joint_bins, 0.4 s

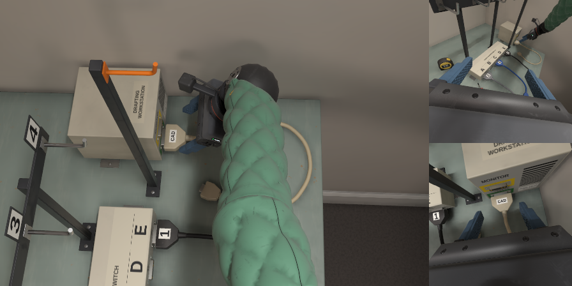R joints 119 -8 123 114 113 61 -111, 710 -619 848, 59 -4 -81, -6 -100 0, 75. L joints 63 38 -45 124 -103 57 8, 689 -21 1069, 34 -86 -38, -93 -37 1, 110. Torso joints 503. Camera 612 -192 1807, 5 -38 -92, -100 0 -5

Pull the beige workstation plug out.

116 133 135 114 137 122 129 173 128 128 128 128 128 128 128 255 128
